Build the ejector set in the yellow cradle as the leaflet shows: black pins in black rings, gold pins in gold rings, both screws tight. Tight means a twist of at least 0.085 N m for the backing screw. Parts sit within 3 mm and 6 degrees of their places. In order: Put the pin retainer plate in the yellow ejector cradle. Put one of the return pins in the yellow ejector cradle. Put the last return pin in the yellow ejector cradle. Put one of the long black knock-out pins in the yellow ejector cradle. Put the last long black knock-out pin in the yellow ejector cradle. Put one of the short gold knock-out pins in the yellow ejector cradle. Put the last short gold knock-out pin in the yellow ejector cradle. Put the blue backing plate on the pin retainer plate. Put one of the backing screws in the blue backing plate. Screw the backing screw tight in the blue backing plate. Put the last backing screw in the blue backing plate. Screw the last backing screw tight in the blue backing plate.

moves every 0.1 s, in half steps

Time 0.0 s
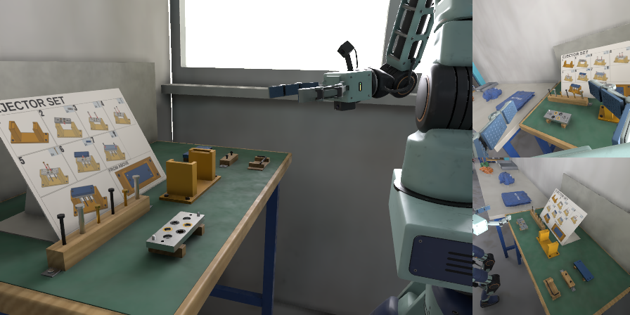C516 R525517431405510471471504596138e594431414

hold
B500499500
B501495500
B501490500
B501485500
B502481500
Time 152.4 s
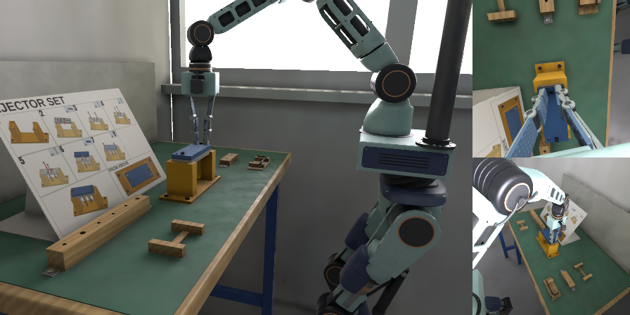C516 R478554495501600501599499485018e554447515

hold
hold
hold
R500502500500502500482
hold
hold
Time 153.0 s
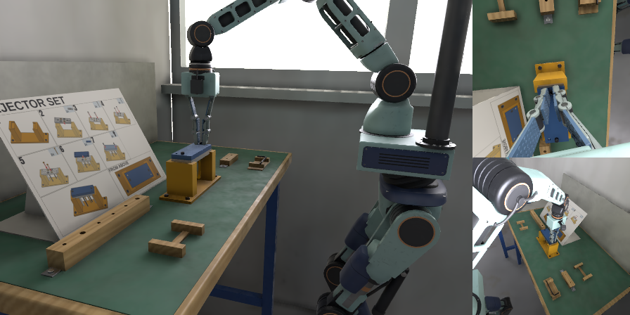C516 R478554495501600501599499485009e554447515

hold
hold
hold
R500500500500506500500
R500500500500538500500
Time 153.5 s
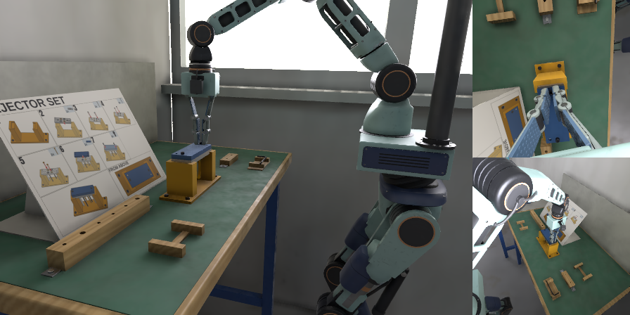C516 R478554495501600501598500479008e554447514

R500500500500574500500
R500500500500592500500
R502500501500592500500
R502500501502592501500
R502500501502594501500
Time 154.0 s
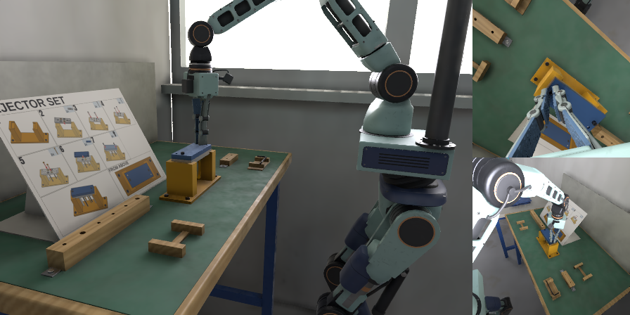C516 R478554495500600501549501413008e555446508

R502500501500594500500
R502500501500594500500
R502500501500594500500
R502500501500590500500
R502500501501564498500
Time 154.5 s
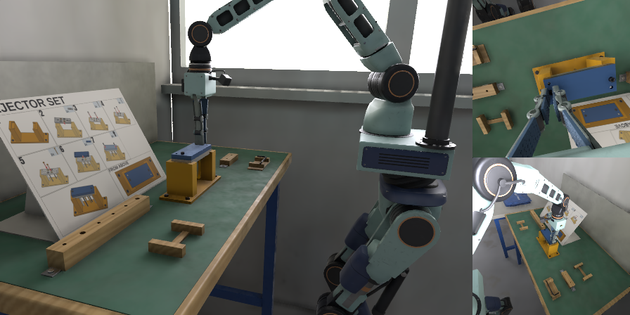C516 R478554495501600501467501406008e555445502

R502500501501536498500
R503500499500524500500
R503500499502524501500
R503500499500522500500
R502500501500526500500
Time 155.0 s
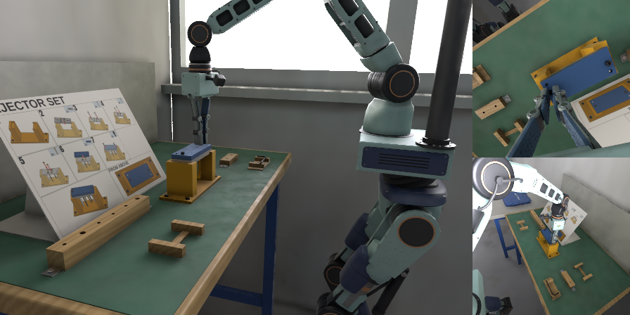C516 R478554495501600501445501416008e555445500

R502500501500542500500
R502500501500558500500
R502500501500566500500
R502500501500568500500
R502500501502570501500
